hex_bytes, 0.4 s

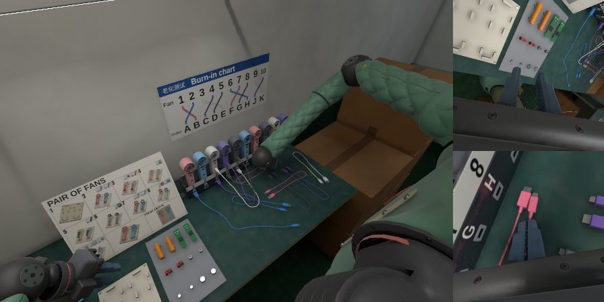R 170 827 823, 25 79 56, 92 0 -40, 2. L -325 588 217, 31 87 39, 54 -50 68, 24. Base. Camera 842, -4 66 75, 100 5 0

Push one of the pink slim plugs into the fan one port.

83286A7BC751801904FFF800804801800800800C83800800800
